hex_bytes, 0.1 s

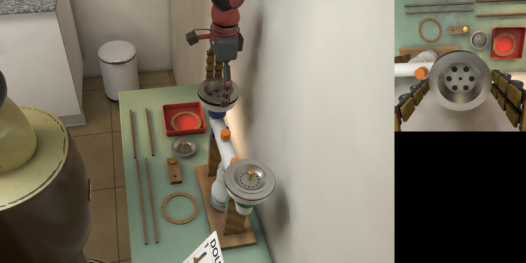R 76 681 838, -1 100 -1, -19 1 98, 113. Camera 1011, 2 71 70, 100 -2 0

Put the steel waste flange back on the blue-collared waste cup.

7FB80180380080080011E
